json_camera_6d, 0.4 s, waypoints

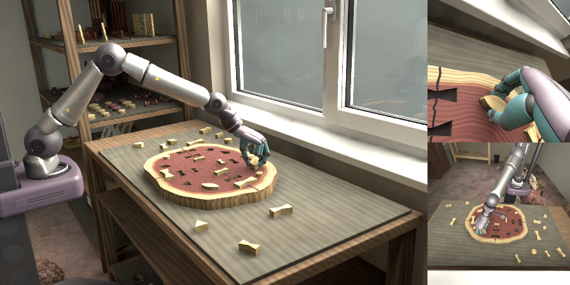R 136 65 1411, 8 96 28, 99 -6 -11, 20, tips 16 27 125, 24 62 126, 6 63 126, -10 43 56, -22 42 51. Base. Camera 582, -6 -95 -31
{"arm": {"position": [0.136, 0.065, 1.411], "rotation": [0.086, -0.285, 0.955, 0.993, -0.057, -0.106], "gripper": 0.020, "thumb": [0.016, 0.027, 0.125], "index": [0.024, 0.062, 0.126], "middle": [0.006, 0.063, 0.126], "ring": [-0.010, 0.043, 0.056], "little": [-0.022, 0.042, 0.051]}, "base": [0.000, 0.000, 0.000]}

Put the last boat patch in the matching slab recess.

{"arm": {"position": [0.137, 0.078, 1.415], "rotation": [0.086, -0.278, 0.957, 0.993, -0.053, -0.104], "gripper": 0.005, "thumb": [0.018, 0.050, 0.117], "index": [0.022, 0.049, 0.122], "middle": [0.006, 0.054, 0.122], "ring": [-0.011, 0.042, 0.056], "little": [-0.022, 0.042, 0.051]}, "base": [0.000, 0.000, 0.000]}
